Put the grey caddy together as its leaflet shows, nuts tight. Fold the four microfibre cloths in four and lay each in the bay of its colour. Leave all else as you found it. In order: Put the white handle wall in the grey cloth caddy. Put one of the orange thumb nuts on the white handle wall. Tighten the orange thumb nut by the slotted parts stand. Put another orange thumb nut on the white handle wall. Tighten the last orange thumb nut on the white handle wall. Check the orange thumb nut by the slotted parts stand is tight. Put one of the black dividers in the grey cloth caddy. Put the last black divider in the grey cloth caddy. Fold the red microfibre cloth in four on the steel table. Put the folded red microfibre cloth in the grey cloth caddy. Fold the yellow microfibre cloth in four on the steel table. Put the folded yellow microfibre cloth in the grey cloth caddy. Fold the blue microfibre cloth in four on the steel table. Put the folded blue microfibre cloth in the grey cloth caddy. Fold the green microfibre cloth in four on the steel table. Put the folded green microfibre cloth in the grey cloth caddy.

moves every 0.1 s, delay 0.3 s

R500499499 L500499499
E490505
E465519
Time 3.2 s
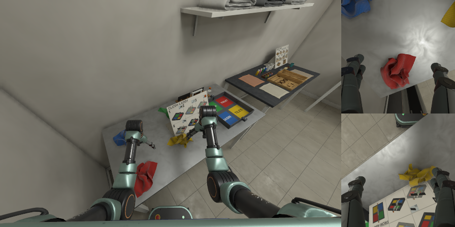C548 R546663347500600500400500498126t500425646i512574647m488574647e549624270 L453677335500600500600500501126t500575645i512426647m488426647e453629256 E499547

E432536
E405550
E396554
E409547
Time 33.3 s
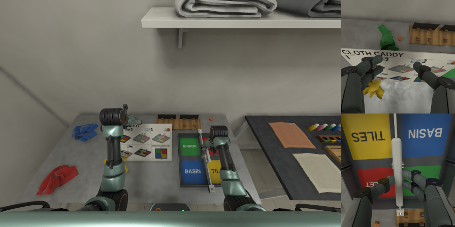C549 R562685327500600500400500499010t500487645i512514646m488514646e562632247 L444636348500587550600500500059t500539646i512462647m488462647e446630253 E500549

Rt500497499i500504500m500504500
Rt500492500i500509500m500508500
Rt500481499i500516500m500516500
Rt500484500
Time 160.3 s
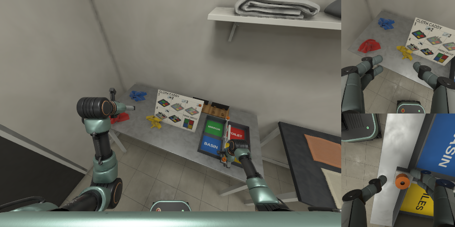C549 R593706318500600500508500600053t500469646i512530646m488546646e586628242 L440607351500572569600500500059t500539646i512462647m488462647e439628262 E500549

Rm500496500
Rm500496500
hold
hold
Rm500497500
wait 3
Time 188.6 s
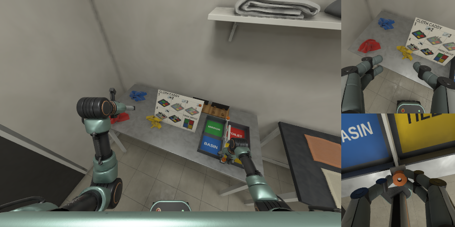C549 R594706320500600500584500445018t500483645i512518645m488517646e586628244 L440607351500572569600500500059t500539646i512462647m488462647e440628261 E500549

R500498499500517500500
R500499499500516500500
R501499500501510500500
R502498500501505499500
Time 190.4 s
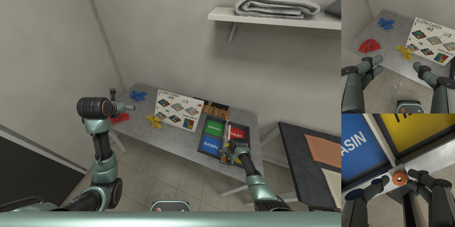C549 R594706321501600500569499428037t500473645i512527646m488527646e586628244 L440607351500572569600500500059t500539646i512462647m488462647e439628262 E500549

R500484499m500499500
R500471499500499500500
R499472499500492501500
R499482498500485501500
R499489498500481500500
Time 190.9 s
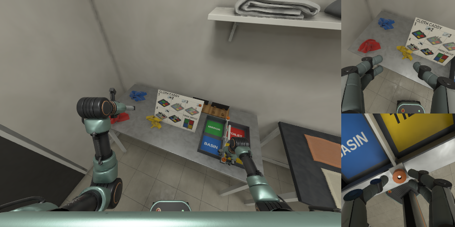C549 R594700321501600500570500428038t500472645i512527646m488527647e588627242 L440607351500572569600500500059t500539646i512462647m488462647e440628262 E500549

R499491498500481500500
R499492498499480500500
R499492498500480500500
R499492499500479500500
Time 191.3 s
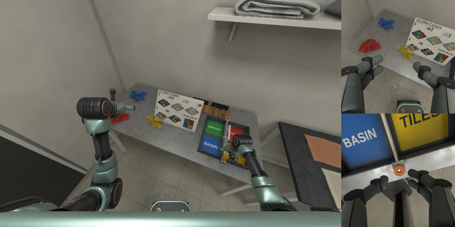C549 R594695320500600500585500447038t500472645i512527646m488527647e590627241 L440607351500572569600500500059t500539646i512462647m488462647e439628262 E500549

R499492498500480500500
R499492498500480500500
R499493498500480500500
R499492499500480500500
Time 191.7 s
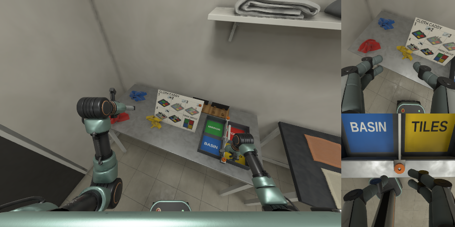C549 R594692320500600500596500473038t500472645i512527646m488527647e591626241 L440607351500572569600500500059t500539646i512462647m488462647e439628262 E500549

R499492498500480500500
R499492498500480500500
R499492498500480500500
R499492499500480500500
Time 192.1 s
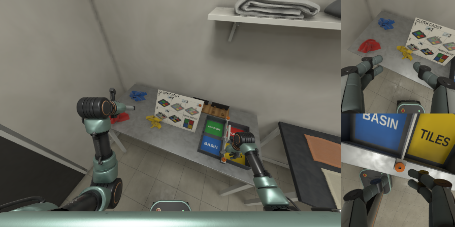C549 R594689320500600500600500498038t500472645i512527646m488527647e591626240 L440607351500572569600500500059t500539646i512462647m488462647e439628262 E500549

R499492498500480500500
R499493498500480500500
R499493498500480500500
R498494499500480501500
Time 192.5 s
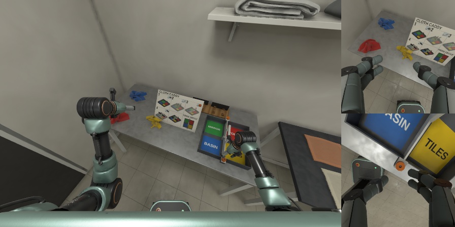C549 R593686319500600500595500530038t500472645i512527646m488527647e593625240 L440607351500572569600500500059t500539646i512462647m488462647e439628262 E500549

R498494499500480501500
R499495499500480500500
R499495498500480499500
R499495498500480500500
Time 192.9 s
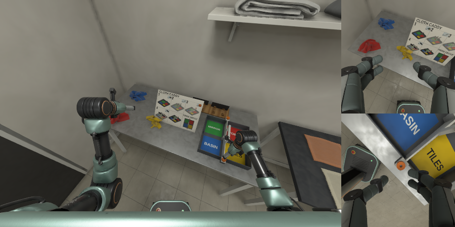C549 R593684319499600500583501556038t500472645i512527646m488527647e594625239 L440607351500572569600500500059t500539646i512462647m488462647e439628262 E500549

R499494498500480500500
R499494499500480500500
R499494498500480500500
R499495498500480500500
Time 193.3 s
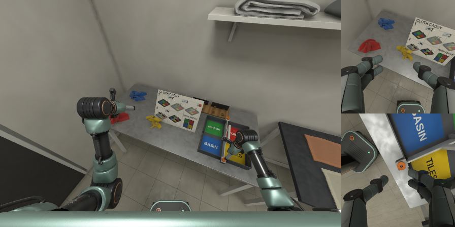C549 R593682319500600500564500577038t500472645i512527646m488527647e594625239 L440607351500572569600500500059t500539646i512462647m488462647e440628262 E500549

R499495498500480500500
R499495498500480500500
R499494498500480500500
R499494498500480500500
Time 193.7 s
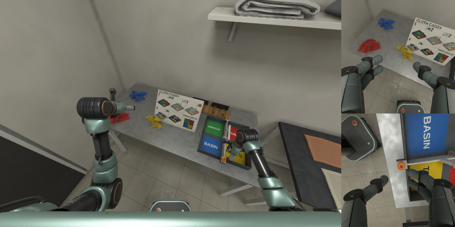C549 R592681318500600500539500592038t500472645i512527646m488527647e595625239 L440607351500572569600500500059t500539646i512462647m488462647e439628262 E500549

R498495499500480500500
R498495499500480500500
R498495499500480500500
R499495498500483500500
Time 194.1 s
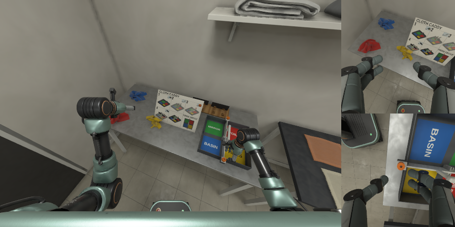C549 R592679318500600500512500599038t500472645i512527646m488527647e595624239 L440607351500572569600500500059t500539646i512462647m488462647e439628262 E500549

R499496498500487500500
hold
R500499499500498500500
R500499499
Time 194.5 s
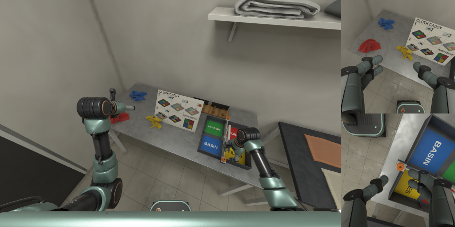C549 R592677318500600499487500599038t500472645i512527646m488527647e596624239 L440607351500572569600500500059t500539646i512462647m488462647e439628262 E500549

hold
hold
B504498500
B512495500
B522491500
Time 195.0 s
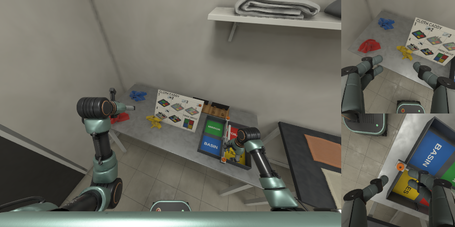C549 R592677318500600499486501599038t500472645i512527646m488527647e596624239 L440607351500572569600500500059t500539646i512462647m488462647e439628262 E500549

B531488500
B539484500
B547481500
B553478500
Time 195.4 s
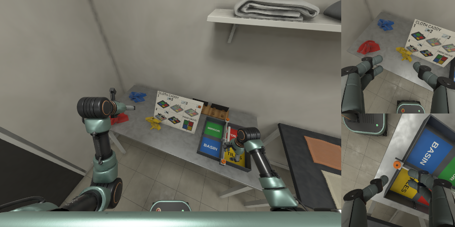C549 R592677319500600500486500599038t500472645i512527646m488527647e596624241 L440607352500572570600500500059t500539646i512462647m488462647e440628264 E500549

B558476500
B562475500
B567473500
B567473500
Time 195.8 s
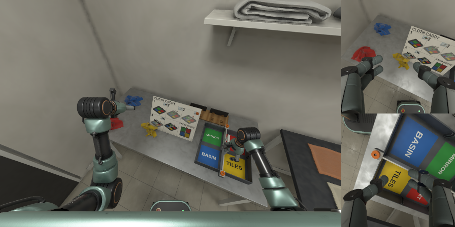C549 R592677318500600499486501599038t500472645i512527646m488527647e594624237 L440607352500572569600500500059t500539646i512462647m488462647e438628259 E500549

B568472500
B566473500
B564473500
B560475500
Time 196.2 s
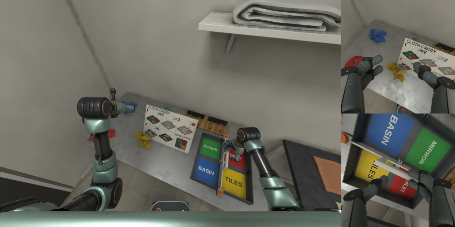C549 R592677318500600499486501599038t500472645i512527646m488527647e595624239 L440608351500572569600500500059t500539646i512462647m488462647e439628261 E500549

R499498496501500500500 B556477500
B551480500
B543483500
B536485500
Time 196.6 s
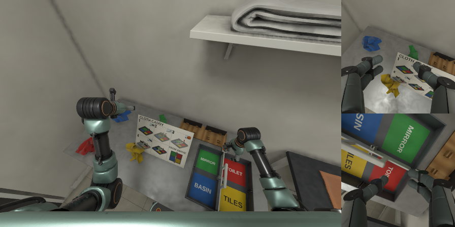C549 R592677318500600499486501599038t500472645i512527646m488527647e594624235 L440607351500572569600500500059t500539646i512462647m488462647e438628258 E500549

B527489500
B519492500
B509496500
R498497497
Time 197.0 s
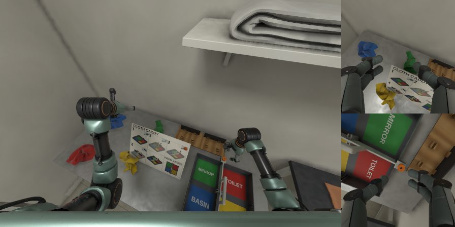C549 R592677317500600500486500599038t500472645i512527646m488527647e596624237 L440607350500572569600500500059t500539646i512462647m488462647e439628260 E500549

hold
hold
hold
hold
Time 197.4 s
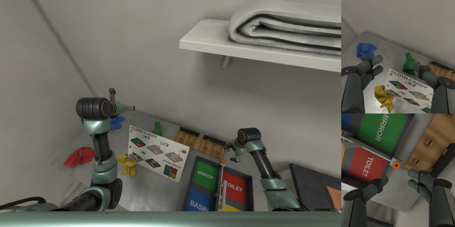C549 R592677317500600500486500599038t500472645i512527646m488527647e596624238 L440607351500572569600500500059t500539646i512462647m488462647e439628261 E500549

hold
hold
hold
hold
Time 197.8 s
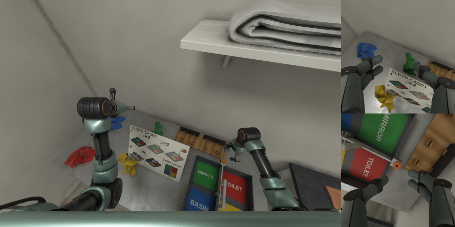C549 R592677318500600500486500599038t500472645i512527646m488527647e596624238 L440607351500572569600500500059t500539646i512462647m488462647e439628262 E500549

hold
R499500499 L499500499
R500505500e499506501 L499506500e500506501
R500513500e499515501 L499514500e500514501
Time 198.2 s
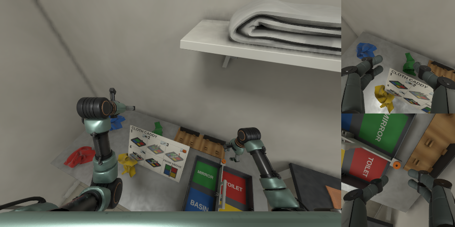C549 R592677318500600500486500599038t500472645i512527646m488527647e596624239 L440607351500572569600500500059t500539646i512462647m488462647e440628262 E500549

R499521499e499522501 L500522499e501521499
R499527499e497524500 L500526498e501524496
R499525499e498523500 L499524498e500523497
R499521498e499522501 L499521498e499522500
